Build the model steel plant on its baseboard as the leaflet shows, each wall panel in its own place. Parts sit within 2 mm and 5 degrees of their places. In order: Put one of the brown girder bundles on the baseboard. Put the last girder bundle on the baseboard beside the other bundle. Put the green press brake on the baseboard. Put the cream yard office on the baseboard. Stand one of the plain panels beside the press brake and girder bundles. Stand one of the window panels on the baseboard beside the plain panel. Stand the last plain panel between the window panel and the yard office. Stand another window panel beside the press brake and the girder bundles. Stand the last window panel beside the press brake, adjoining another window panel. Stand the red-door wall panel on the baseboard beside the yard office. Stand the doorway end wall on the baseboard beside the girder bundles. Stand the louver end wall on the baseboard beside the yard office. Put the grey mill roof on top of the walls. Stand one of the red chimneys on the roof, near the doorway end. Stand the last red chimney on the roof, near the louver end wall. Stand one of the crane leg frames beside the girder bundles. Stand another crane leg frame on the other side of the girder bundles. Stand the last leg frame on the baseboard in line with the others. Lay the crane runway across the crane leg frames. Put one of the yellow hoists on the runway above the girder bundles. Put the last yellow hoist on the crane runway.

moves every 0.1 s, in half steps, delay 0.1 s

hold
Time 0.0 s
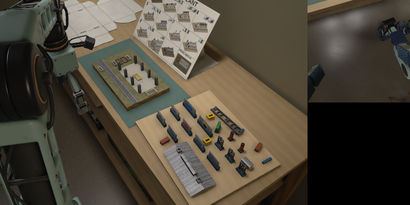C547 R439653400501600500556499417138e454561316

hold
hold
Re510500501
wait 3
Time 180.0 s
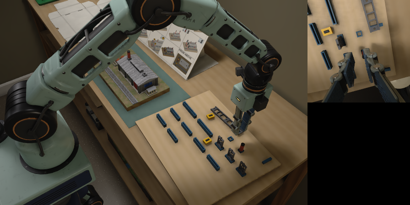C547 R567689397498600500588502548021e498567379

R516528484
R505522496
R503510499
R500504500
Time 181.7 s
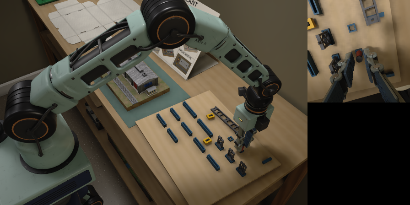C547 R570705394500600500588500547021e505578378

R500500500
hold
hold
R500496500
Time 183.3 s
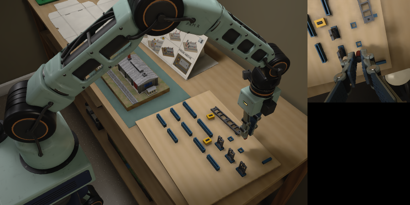C547 R570688394499600500588501547011e500569376

R469480531500498500500
R450490547
R435494562
R423494574500498500500
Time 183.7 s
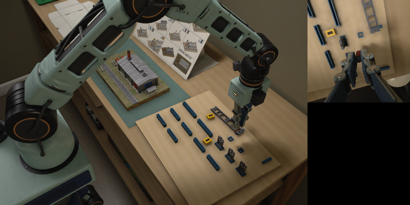C547 R561684402500600500588500548011e495564380

R422492575
R422492575499498502500
R423494574499498502500
R422494573501498503500
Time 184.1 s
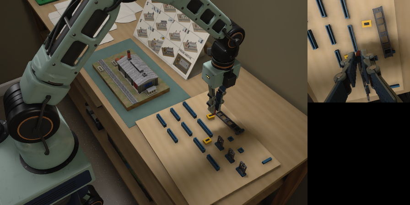C547 R544683418500600499587500549011e485557386

R422492573501496503500
R422492575
R422494575500498500500
R423494574
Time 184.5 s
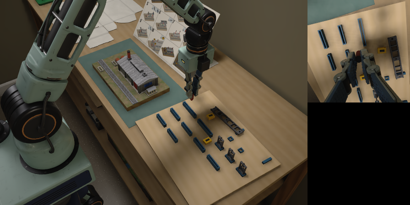C547 R527681434500600499586501551011e477554393

R422492573502498501500e459492532
R421492574
R420492576499498502500
R423494574499496502500
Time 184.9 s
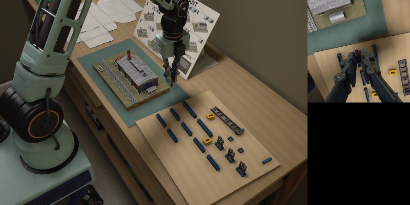C547 R510679450500600500585500552011e468552400

R424494572
R424494572502498501500
R434494564
R448500551
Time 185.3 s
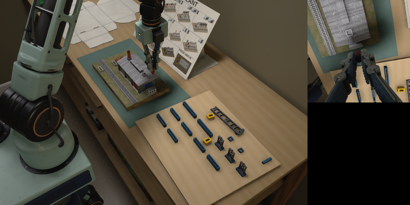C547 R494678466500600499584501554011e461553406

R469512531
R483524513
R495520504
R500510500
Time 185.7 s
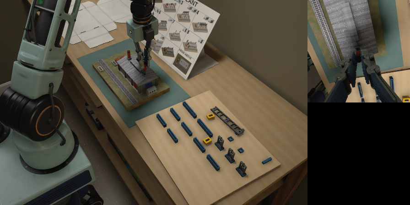C547 R487681472499600499584501554011e459555411

R501504498
hold
hold
R500502500
R499504502
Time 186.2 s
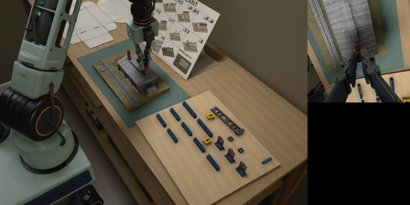C547 R488682472499600500584501554011e459555411

R499506502
R500506500
R500506500
R500506500
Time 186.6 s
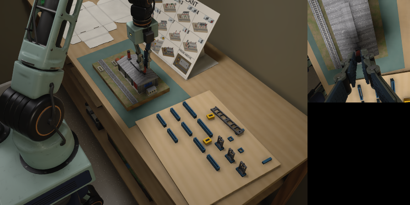C547 R487683472499600500584501554011e459556412

R500506500
R500504500
R500506500
R498506499
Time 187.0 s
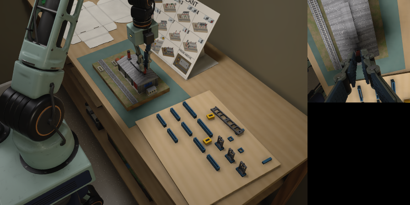C547 R487684472499600500584501554011e460556412

R498508499
R500508500
hold
hold
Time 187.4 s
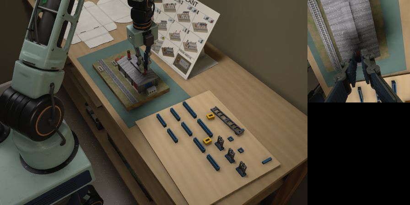C547 R487686472499600500584501554011e460557413

hold
R500500500500500500510
R500502500500500500507
hold
R500500500
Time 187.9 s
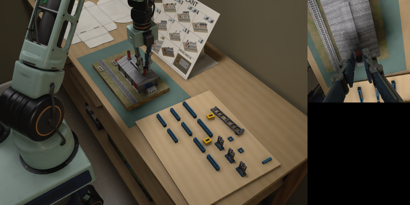C547 R487686472499600500584501554018e460557413

R500496500
R500480500
R501462498500500500517
R508456491
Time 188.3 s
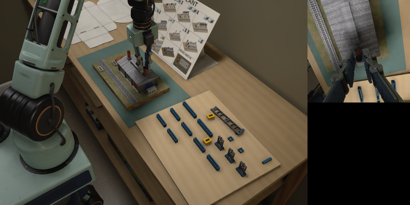C547 R487685472499600500584501554018e460556412

R517460482500502500500
R526474471500508500500
R532490463500514500500
R538500457498522499500
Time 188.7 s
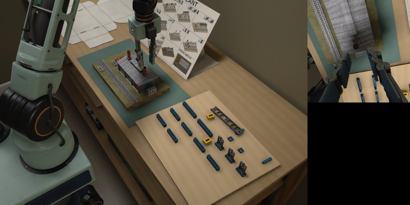C547 R491676468500600500586500552035e459552407

R543504453498528499500
R544506451500532500500
R544508451500534500500
R542510450499534502500
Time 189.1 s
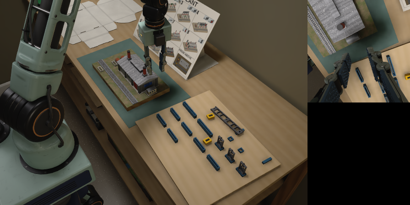C547 R500677458500600500594500534035e461551403

R543510453500534500500
R544510451498534499500
R542510450498536499500
R542510450500534500500e511502497
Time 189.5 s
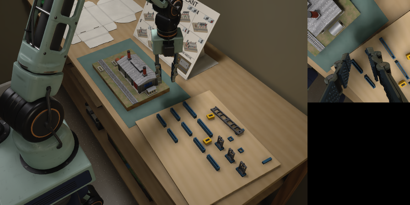C547 R509679447500600500600500508035e464551401

R544510451500534500500e511504497
R543510453500534500500
R544510451498536499500
R541510452498534499500
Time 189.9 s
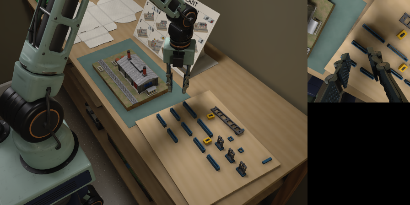C547 R518681437499600500598501482035e467551399

R544510451500534500500
R544510451500534500500
R544510451500534500500
R542510450498534499500
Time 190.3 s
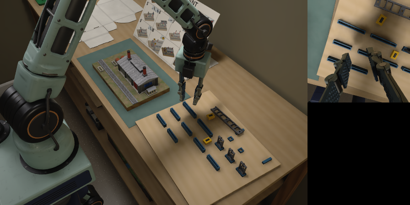C547 R528684426499600500590501457035e472553398

R542510450498536499500
R544510451500536500500
R544510451500534500500
R541510452498534499500
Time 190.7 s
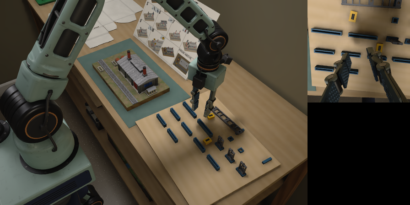C547 R537686416499600500575501434035e477556396

R541510452499534497500
R541510452501530498500
R539508456500526500500
R531510465500520500500
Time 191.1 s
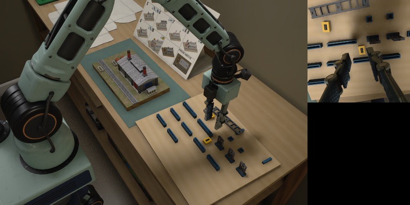C547 R546688405499600500557500418035e483559394

R524512474500512500500
R515518481500506500500
R508524491
R504520498
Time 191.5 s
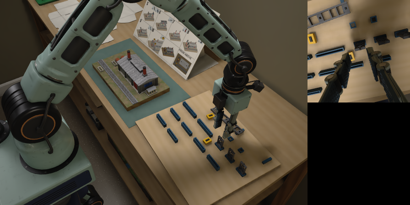C547 R552691399498600500548501412035e488562393

R501512498
R500504500
hold
hold
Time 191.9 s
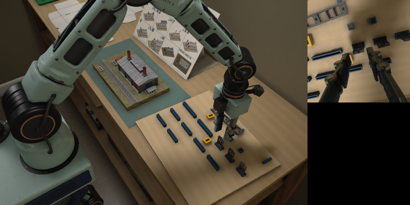C547 R552694398499600500548501412035e489564393

hold
R501518498501500498500
R501536498
R500542500
